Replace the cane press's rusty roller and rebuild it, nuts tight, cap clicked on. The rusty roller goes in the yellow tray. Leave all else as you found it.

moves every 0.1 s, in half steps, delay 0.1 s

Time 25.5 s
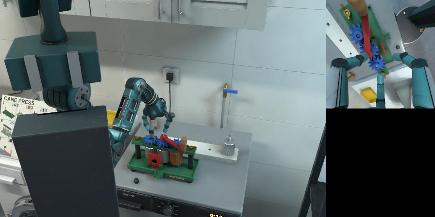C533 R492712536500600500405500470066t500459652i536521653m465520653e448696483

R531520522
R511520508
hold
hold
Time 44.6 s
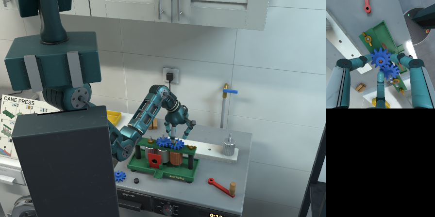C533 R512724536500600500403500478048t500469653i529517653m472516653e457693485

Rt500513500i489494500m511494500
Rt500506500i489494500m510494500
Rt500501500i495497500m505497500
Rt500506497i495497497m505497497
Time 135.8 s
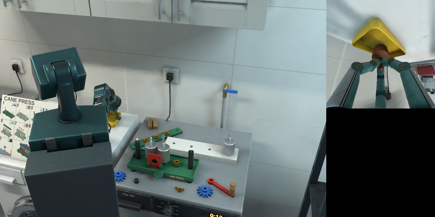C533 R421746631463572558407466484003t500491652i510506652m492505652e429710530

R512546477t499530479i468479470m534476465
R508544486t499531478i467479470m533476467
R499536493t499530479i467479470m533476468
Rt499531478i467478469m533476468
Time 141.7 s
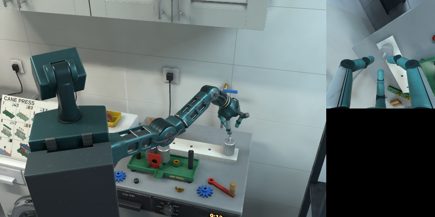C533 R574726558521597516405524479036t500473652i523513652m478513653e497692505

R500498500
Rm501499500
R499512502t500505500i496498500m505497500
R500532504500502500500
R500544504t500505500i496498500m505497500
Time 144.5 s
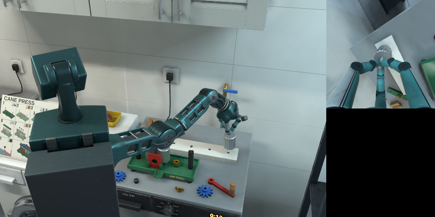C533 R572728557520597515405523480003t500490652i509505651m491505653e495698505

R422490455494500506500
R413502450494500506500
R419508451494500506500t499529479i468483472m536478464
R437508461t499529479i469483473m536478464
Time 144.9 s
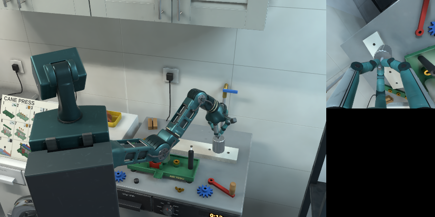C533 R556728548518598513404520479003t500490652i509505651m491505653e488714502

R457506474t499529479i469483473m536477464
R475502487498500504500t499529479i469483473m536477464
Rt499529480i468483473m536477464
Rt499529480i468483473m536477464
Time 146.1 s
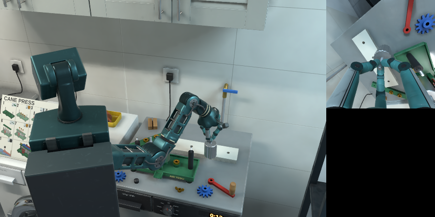C533 R550730544515598511404518479003t500490652i509505651m491505653e486719501

Rt499529479i469484473m536477463
R499494497t499529480i469484474m536477463
R499488497t499529480i469484474m536477463e500492500
R498480499t499529480i469484474m536476463e500484500
R498468499t499529480i469484474m536476463e500472500
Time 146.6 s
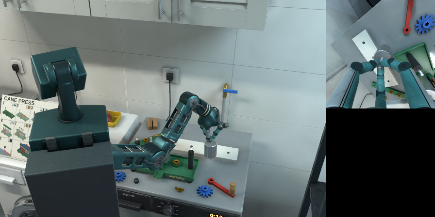C533 R550728544515598511404518479003t500490652i509505651m491505653e486717501

R498460499t499529479i469484474m536476462e500462500
R498448499t499529479i469484474m537476462e500454500
R498442499t499529479i469484474m537476462e503448504
R498440499t499529479i469484474m537476462e503448504
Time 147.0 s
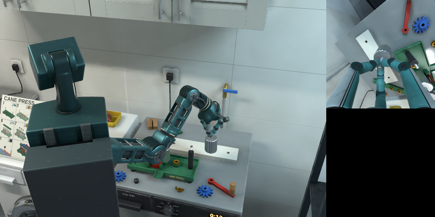C533 R550720544516598511404518479003t500490652i509505651m492505653e486711501

R498446499t499529480i469484475m537476462e501452503
R498450499t499529480i469484475m537476462e500454500
R498450499t498529479i469484475m537476462e500454500
R498450499t498529479i469485475m537476461e500454500
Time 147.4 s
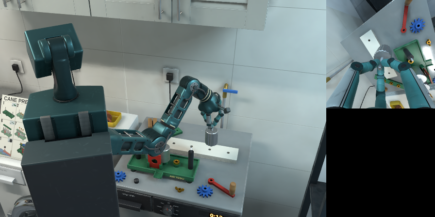C533 R550709544516598511404518479003t500490652i509505651m492505653e487699501

R498454499t498529479i469485475m537476461e500456500
R499452497t498529479i469485475m537476461e500456500
R499454497t498529479i469485475m537476461e500456500
R499452497t498529479i469485475m537476461e500456500
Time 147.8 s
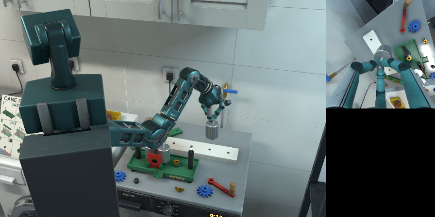C533 R550700544516598511404518479003t500490652i509505651m492505653e487690501

R498454499t498529479i469485476m537476461e500456500
R498452499t498529479i470485476m537476461e500456500
R498452499t498529479i470485476m537476460e500456500
R497452501t498529479i470485476m537476460e499456502
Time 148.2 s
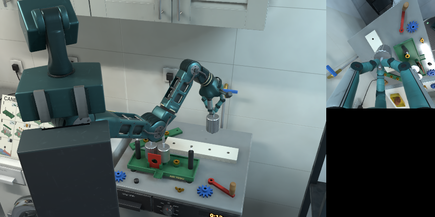C533 R550692544516598511404518479003t500490652i509505651m492505652e487683501

R497452501t498529479i470485476m537476460e499456502
R498452499t498529479i470485476m537476460e500456500
R498452499t498529479i470485476m537476461e500456500
R499454497t498529479i470485476m537476460e500458500
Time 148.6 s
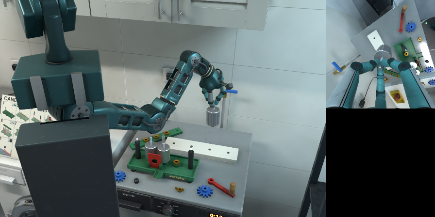C533 R550682545516598511404518479003t500490652i509505651m492505652e487672501

R499454497t498529479i470485476m537476460e500458500
R499456497t498529479i470486477m537476461e498460499
R498464499t498529479i470486477m537476460e496462498
R496474498t498529479i470486477m537476460e496472498
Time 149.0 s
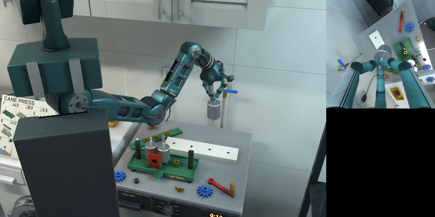C533 R550675544516598511404518479003t500490652i509505651m492505652e487664501

Rt498529479i470486477m537475460
Rt498529479i470486477m537475460
Rt498529479i470486477m537475460
Rt498529479i470486477m537475460
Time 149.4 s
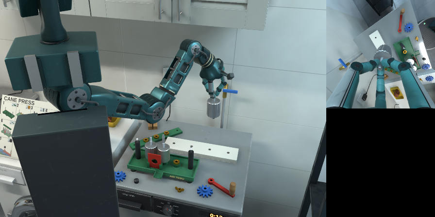C533 R550674544515598511404518479003t500490652i509505651m492505652e486663501

Rt498529479i470486477m537475460
R498494499t498529479i470486478m537475460
R490504501t498529479i471486478m537475460
R481520506t498529479i471486478m537475460
R467544510498500504500t498529479i470486477m537475459
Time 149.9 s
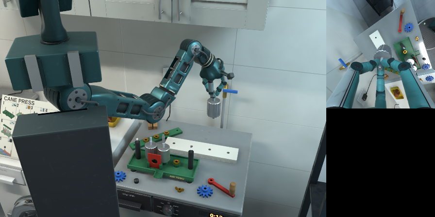C533 R550674545516598511404518479003t500490652i509505651m492505652e486663501

R458560514495500504500t498529479i471486478m537475460
R450574516494500506500t498529479i471486478m537475460
R444582519493500508500t498529479i471486478m537475460
R444586519492500510500t498529479i471487478m537475459
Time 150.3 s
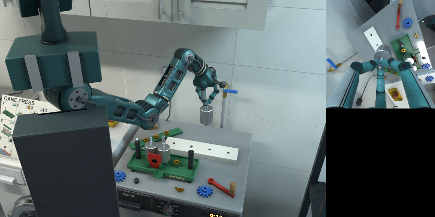C533 R542686547513599509403514479003t500491652i509505651m492505652e480670500

R442588519492500511500t498529479i471487478m537475459
R442586519494500511500t498529479i471487478m537475460
R443586517494500511500t498529479i471487478m537475459
R448580512493500508500t498529479i471487478m537475459
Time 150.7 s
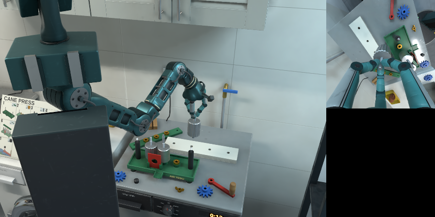C533 R530705551505600504403506478003t500491652i509505651m492505652e471677500

R451570505494500506500t498529479i471487478m537475460
R461548497t498529480i471487479m537475460
R472528489499500502500t498529480i471487479m537475460
R481510476t498529480i471487479m537475460
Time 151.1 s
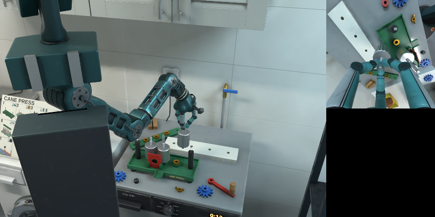C533 R521720553501600500402501478003t500491652i509505651m492505652e465682498

R483502464t498529479i471487478m537475459
R485498456t498529479i470487478m537475459
R486496454t498529480i470487478m537475460
R487494457t498528480i470487478m537475460
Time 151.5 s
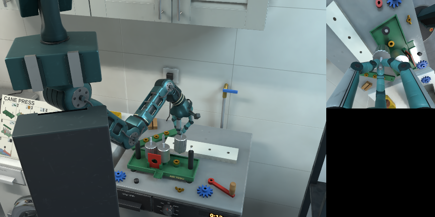C533 R517722545501600500402501478003t500491652i509505651m492505652e461688491

R485496456499500502500t498528480i470487478m537475460
R486496463t498528480i470487478m537475459
R489496466t498528479i470487478m537475459
R493496480t498528480i470487478m537475459
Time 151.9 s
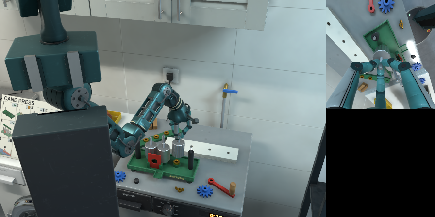C533 R514722537500600500402500478003t500491652i509505651m492505652e459691486

R496496491t498528480i470487478m537475460
Rt498528480i470487478m537475460
Rt498528480i470487478m537475460
Rt498528480i470487478m537475459
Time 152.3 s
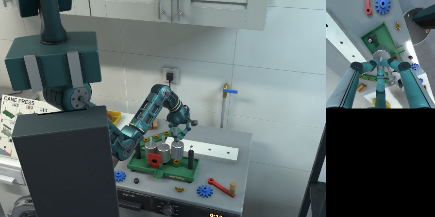C533 R514722535500600500402500478003t500491651i509505651m492505652e458692485

Rt498528480i470487478m537475459
Rt498528480i470487478m537475460
Rt498528480i471487478m537475459
Rt498528480i471487478m537475459
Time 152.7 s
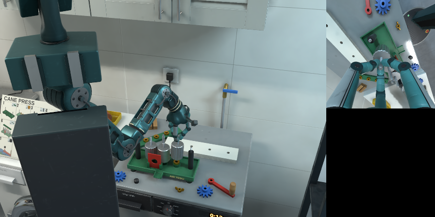C533 R513722535500600500402500478003t500491651i509505651m492505652e458692485

R501496498t498528480i471488478m537475459
Rt498527481i472488480m535476462
R501502503t498523485i477492485m532478469
R500508509t498520488i480494489m529479473
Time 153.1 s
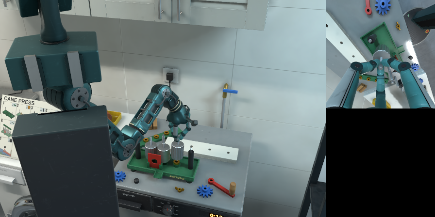C533 R514722535500600500402500478003t500491651i509505651m492505652e458692485

R500514509t498518489i483496491m527480476
R499514506t498517490i484497492m525481477
R499516502t498516491i485497493m524481479
R500514500t498516491i485498493m523482480
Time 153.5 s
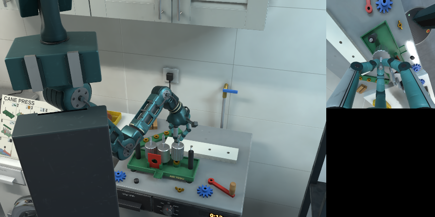C533 R514726537500600499402500478004t500490652i510506652m492505652e458692485

R497514496t498515491i486498493m522482480
R494512494t498515492i486498494m522482481
R492512493t498514492i486498494m522482481
R494510494t498514492i486499494m521482482
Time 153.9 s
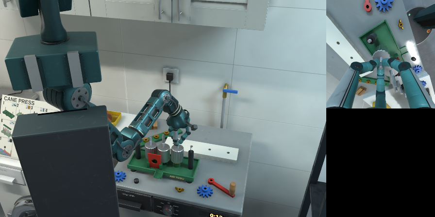C533 R513729537500600500402500478005t500490652i510506652m492505652e457693484

R496506495t498514492i486498493m521482481
R496500498t498514492i486498493m521483482
Rt498514492i486499493m521483482
Rt498514492i486499493m521483482
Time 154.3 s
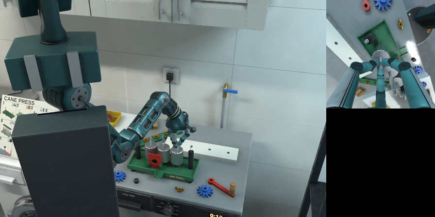C533 R512730536500600500402500478005t500490652i510506652m492505652e456693483

R501502498t498512494i489497495m518486486
Rt499505498i495499498m508493495
R499500497t500499500i500500501m499500500
Rt500499500i501501500
R500500500t500498500i502501500m499501500
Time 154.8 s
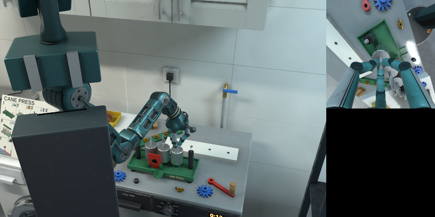C533 R512730536500600500402500478006t500489652i511506652m491505653e456693483

R500498500t500498499i502501499m499501499
R500496500t500496499i504502499m496502499
R500490500t500490500i508505500m490506499
R500484500t500489501i509505501m489506500
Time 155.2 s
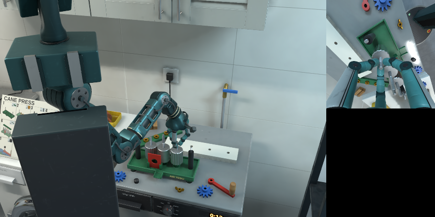C533 R512730536500600500402500478014t500485652i514508652m488507652e456693483

R500480500i506504501
R500480500m496502500
R499486502
hold
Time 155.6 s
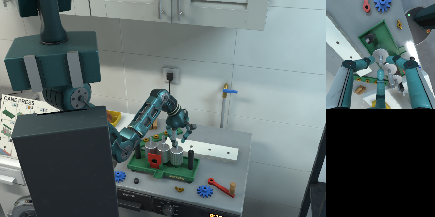C533 R512726536500600500402500478033t500476653i521512653m478512652e457693484

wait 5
R502500501
hold
hold
hold
R498480512500496500500t500496500i504502500m497502501
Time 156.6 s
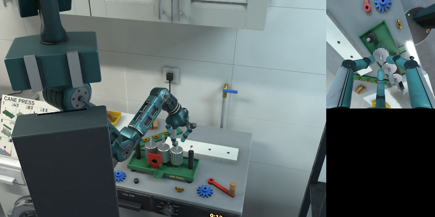C533 R513726536500600500402500478033t500476653i521512653m478512652e457693485

R496464528500490500500t500490500i509505500m492505501
R493464560500480500500t500485500i513507500m487507501
R490478586500474500500t500483500i515509500m485509500
R487492602500468500500t500482500i516509500m484509500
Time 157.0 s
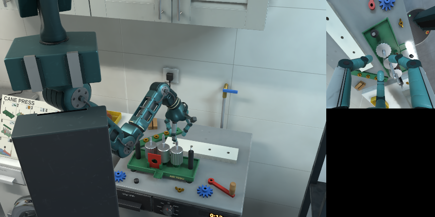C533 R511720544500600500405500469055t500464653i531518653m470518653e459688492

R485500603500464500500t500482500i516509500m483510500
R479506598502462501500t500486500i513508500m487508500
R472506589503462499500m492505499
R463506585503464499500
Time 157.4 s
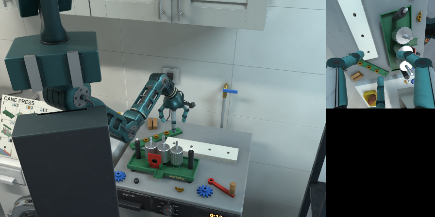C533 R508720565500600499416499446095t500443653i548528653m452528653e461681502

R459506584503464499500
R451506585502464501500
R444506586500464500500
R438506585501466498500
